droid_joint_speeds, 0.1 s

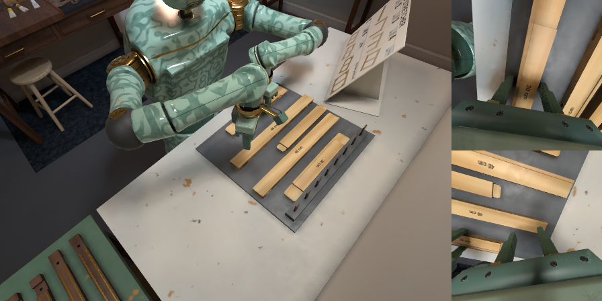R joints 126 31 -91 99 -114 117 2, 544 -121 107, 0 0 -100, 46 -89 0, 43. L joints 102 25 -77 123 -137 129 140, 430 65 23, -1 0 -100, 100 -2 -1, 54. Torso joints 130. Base. Camera 835 -448 688, -44 36 -82, 70 71 -7

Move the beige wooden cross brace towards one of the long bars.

[-0.06, -0.74, -0.11, -0.66, 0.09, -0.26, -1.11, 0.61, 0.02, -0.03, -0.02, -0.03, 0.02, 0.02, -0.01, 0.85, 0.000, 0.000, 0.000, 0.00]
